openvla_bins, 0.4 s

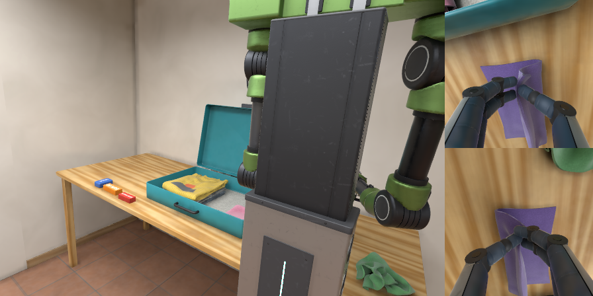R 541 326 1130, -8 98 20, -59 11 -80, 0, tips 0 -3 141, 12 1 142, -12 9 144. L 360 284 1262, -8 97 21, 79 -6 61, 0, tips 0 7 141, 12 -11 144, -12 -9 144. Base. Camera 636, 6 -97 -23

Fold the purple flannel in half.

112 153 114 128 128 128 0 128 128 128 128 128 128 128 128 128 112 153 115 128 128 128 0 128 128 128 128 128 128 128 128 128 128 128 128
